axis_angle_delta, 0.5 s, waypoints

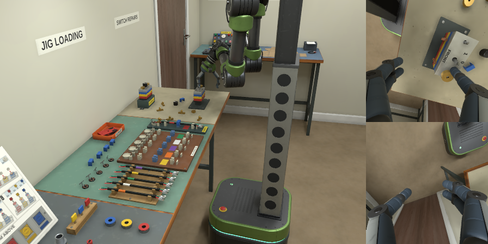R 170 -567 178, 0 0 -100, 25 97 0, 62, tips 0 -40 145, 12 39 146, -12 39 147. L 326 -155 116, -1 0 -100, 95 31 0, 95, tips 0 56 146, 12 -55 147, -12 -55 147. Base. Camera -154 1703 743, 30 -86 -41, -95 -32 -2

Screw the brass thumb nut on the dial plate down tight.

right position: 0.0 -0.2 -0.1; gripper: 6.3; thumb: 0.0 0.0 0.0; index: 0.0 0.0 0.0; middle: 0.0 0.1 0.0
left position: 1.9 -2.1 0.1; rotation: -0.26 -0.69 -0.67 0.3; gripper: 9.4; thumb: 0.0 -0.1 0.0; index: 0.0 0.0 0.0; middle: 0.0 0.0 0.0
base: 0.0 0.0 0.0
